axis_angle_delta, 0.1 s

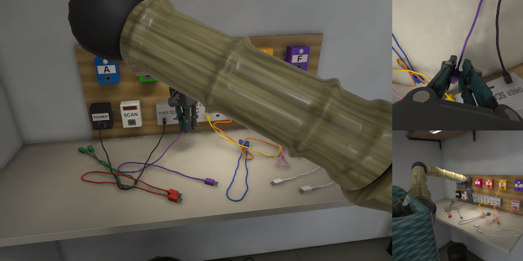R 475 -857 107, -8 -11 -99, 77 -63 1, 16. Base. Camera 386 39 527, 6 -89 -44, -100 -6 -3

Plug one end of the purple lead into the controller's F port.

position: -3.3 -1.0 2.4; rotation: -0.03 0.02 1.00 7.8; gripper: 0.0
base: 0.0 0.0 0.0
